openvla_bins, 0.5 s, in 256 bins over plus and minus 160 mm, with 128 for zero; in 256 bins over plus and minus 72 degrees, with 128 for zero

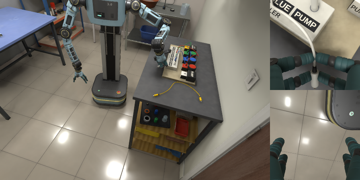R -596 -102 1644, -9 69 72, 99 10 4, 112, tips 19 -66 131, 19 66 131, -19 66 131, -19 -66 131. L 221 -191 1199, 31 57 76, 30 70 -65, 0, tips 19 7 109, 19 -8 109, -19 -12 108, -19 11 108. Base. Camera 1612, 9 -69 -72

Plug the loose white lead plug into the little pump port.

128 128 128 128 128 128 255 128 128 128 128 128 128 128 128 128 128 128 128 152 94 80 127 152 113 1 128 128 128 128 128 128 128 128 128 128 128 128 128 128 128
